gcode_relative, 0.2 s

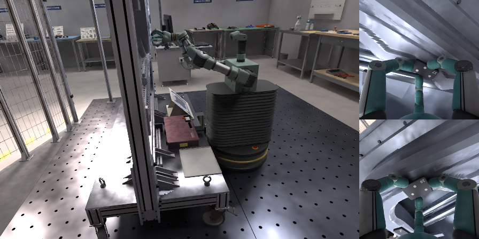R 701 -396 1097, 100 -1 1, 0 50 86, 45, tips 0 -32 132, 26 14 133, -26 14 132. L 700 -92 1141, 99 -11 2, 7 51 -86, 32, tips 0 26 133, 18 -10 131, -22 -13 133. Base. Camera 676 1656 1306, -8 -89 -44, -99 11 -4

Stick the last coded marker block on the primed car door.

T1 G91 G1 X1.2 Y-0.1 Z0.0 A0.0 B0.0 C0.0 S29.4
T2 G91 G1 X-15.9 Y-0.5 Z0.1 A0.0 B0.0 C0.0 S41.3
T2 M100 (thumb) 0.0 3.1 -0.2
T2 M100 (index) 4.6 -2.5 0.5
T2 M100 (middle) -3.0 -1.7 0.0
